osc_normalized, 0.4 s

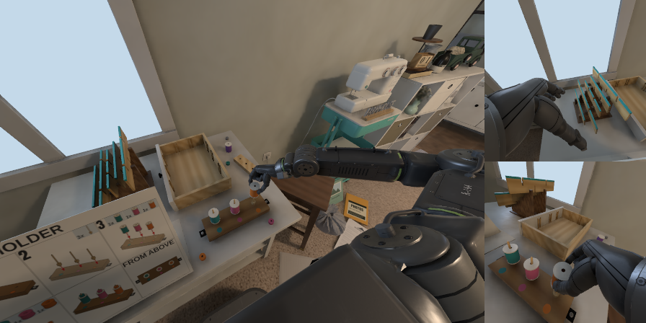R 406 -222 130, -11 46 -88, 98 22 0, 18, tips 12 18 104, 12 59 105, 5 38 53, -9 36 47, -19 36 43. L 490 343 371, 15 -48 -87, -96 -29 0, 81, tips 13 10 103, 18 -89 104, 3 -90 105, -11 -90 102, -24 -88 86. Base. Head -26 46. Camera 125 -35 603, 63 -31 -72, -44 -90 0

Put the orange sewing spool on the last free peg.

[0.000, -0.002, -0.244, 0.000, 0.000, 0.000, 0.92, -0.016, -0.002, -0.002, 0.000, 0.000, 0.000, 0.000, 0.000, 0.000, 0.000, 0.000, 0.000, 0.000, 0.000, 0.000, 0.000, 0.000, 0.000, 0.000, 0.000, 0.000, -1.00, 0.000, 0.000, 0.000, 0.000, 0.000, 0.000, 0.000, 0.000, 0.000, 0.000, 0.000, 0.000, 0.000, 0.000, 0.000, 0.000, 0.000, 0.000, 0.000, 0.000]
